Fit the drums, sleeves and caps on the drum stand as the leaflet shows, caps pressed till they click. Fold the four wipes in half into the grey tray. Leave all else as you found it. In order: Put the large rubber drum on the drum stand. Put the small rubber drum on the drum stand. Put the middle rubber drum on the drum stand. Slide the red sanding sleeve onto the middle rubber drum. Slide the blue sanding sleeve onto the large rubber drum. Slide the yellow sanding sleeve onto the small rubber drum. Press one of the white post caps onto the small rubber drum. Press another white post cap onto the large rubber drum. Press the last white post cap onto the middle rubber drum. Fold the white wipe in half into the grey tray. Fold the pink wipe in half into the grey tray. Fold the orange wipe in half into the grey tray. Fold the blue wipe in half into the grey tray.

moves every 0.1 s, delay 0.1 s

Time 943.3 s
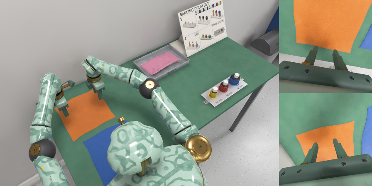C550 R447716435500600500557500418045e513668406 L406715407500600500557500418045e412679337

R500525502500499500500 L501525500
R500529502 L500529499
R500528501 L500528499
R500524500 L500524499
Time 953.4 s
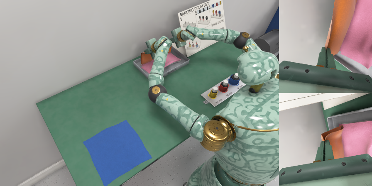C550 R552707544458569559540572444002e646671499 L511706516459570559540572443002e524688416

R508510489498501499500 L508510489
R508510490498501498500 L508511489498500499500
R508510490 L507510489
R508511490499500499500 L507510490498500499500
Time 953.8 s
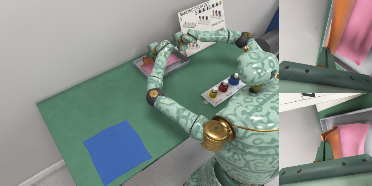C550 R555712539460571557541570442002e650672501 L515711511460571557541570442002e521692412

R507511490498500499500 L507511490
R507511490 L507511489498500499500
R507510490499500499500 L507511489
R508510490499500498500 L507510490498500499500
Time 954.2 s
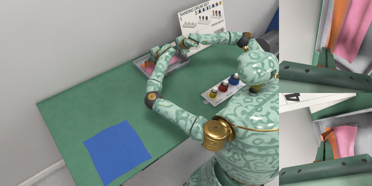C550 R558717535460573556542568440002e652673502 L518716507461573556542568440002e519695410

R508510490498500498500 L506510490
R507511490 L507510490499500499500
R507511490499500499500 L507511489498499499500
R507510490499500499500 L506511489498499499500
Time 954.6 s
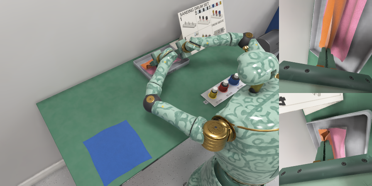C550 R561722531462575554543566439002e654675503 L521721503462575554543566439002e517697407

R507510490498500499500 L506511490498500499500
R508510491 L507510490
R507508492 L506507491499500499500
R506505493 L505505492
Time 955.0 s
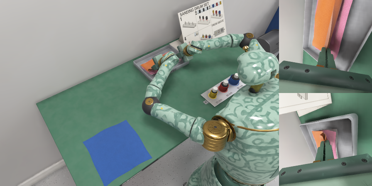C550 R564726527462576553544565438002e656676504 L523725499463576553544565438002e516700405

R505503493 L504503493
R505503494 L504503494
hold
hold
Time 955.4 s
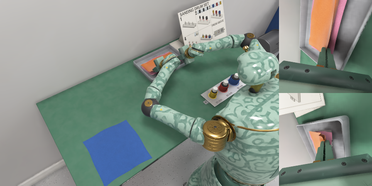C550 R565728525462576553544565438002e658676504 L525727497463576553544564438002e515701404

hold
R500499500500500499520 L500499499500500500520
hold
hold
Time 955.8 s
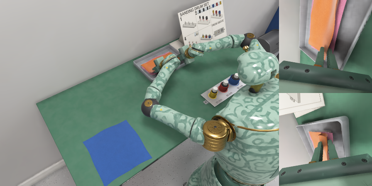C550 R565728525463577552545564438022e657676504 L525727497463577553544564438022e515701404

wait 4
R501499499
L501499500
hold
hold
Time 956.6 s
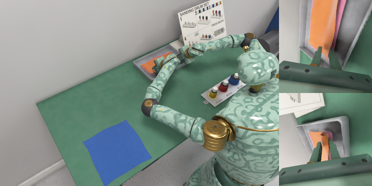C550 R565728525463577552545564438022e657676504 L525727497463577553544564437022e515701404

hold
R502496497 L503495497
R504492494 L504492494
R506488492 L505488492
R506487491 L506487491
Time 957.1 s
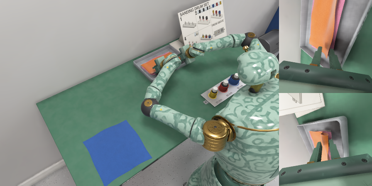C550 R567725523463577552545564438022e659674504 L526724495463576553544564438022e515699404

R506487491 L506487491
R507488491498500499500 L507488490498500499500
R508487489495500497500 L509487489495500497500
R510486485492500494500 L510486486491500494500
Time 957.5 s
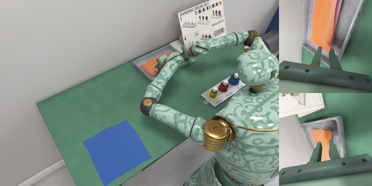C550 R569720520464579550546562436022e661670504 L529719491464579550545562436022e514695403

R513485481489500491500 L513484481488500492500
R516483476486500490505 L516483476486500490505
R522485469485500490500 L522485469485500490500
R527489463485500490506 L526489463485499490507
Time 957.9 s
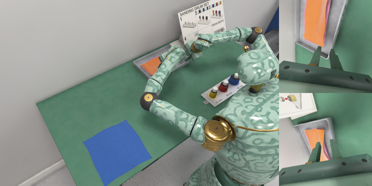C550 R576714510475590534552543426027e661664502 L536712482476590535552543426027e514685403

R530493458486500489500 L530493457485500490500
R532495455486500489506 L531495455485500490507
R532497454487500490500 L531496454486500490500
R532497456487500491504 L531496455486500491504
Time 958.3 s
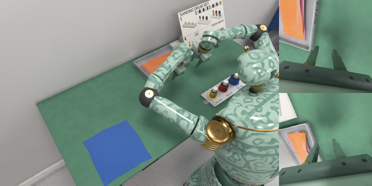C550 R589711492488598516557520420040e665660502 L549710464488598517556520420040e512674399

R528497462488500491500 L527497460487499492500
R523497468490500492500 L523497468489499493500
R516498477493500494500 L516498477492500494500
R511499485495500497500 L511498485495500496500
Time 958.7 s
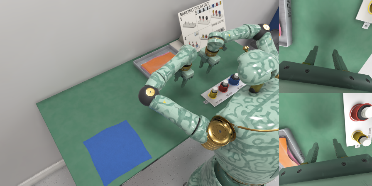C550 R598710479498600503558503419044e667660502 L558709450498600502558503418044e512668396

L506499492
R502500498499501499500
L500500499
hold
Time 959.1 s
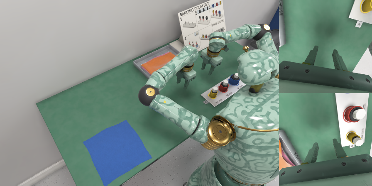C550 R600710477500600500558500418044e667660502 L559709448500600500558501419044e512668396

hold
hold
B500501500
B500506500
B500513500
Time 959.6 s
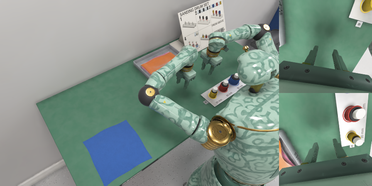C550 R599710477500600500558500418044e667660501 L559709448500600500558500419044e511668395

R499499498 B499521499
B499529499
B499536499
B499542499
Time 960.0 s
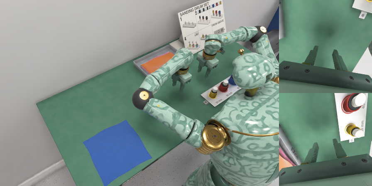C550 R590710469500600500557500418044e658660494 L550709441500600500558500418044e502668388

B498547499
B498553499
B498558499
B498562499
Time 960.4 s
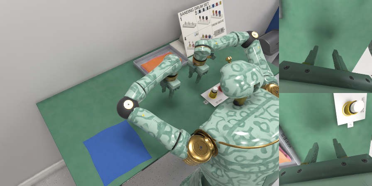C550 R573710456500600500557500418044e641660481 L533709428500600500558500418044e485668376

B498566499
B498568498
B498570498
B497571499
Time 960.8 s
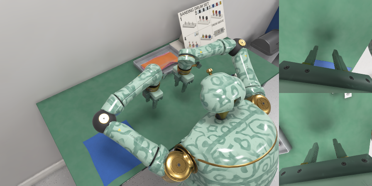C550 R551710439500600500557500418044e619660464 L510709411500600500557500418044e462668359

B497571499
B498571499
B498570498
B498567498
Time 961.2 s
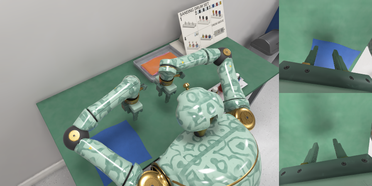C550 R527710422500600500556500417044e595660446 L486709394500600500557500418044e438668342

B498564499
B498560499
B498556499
B498551499
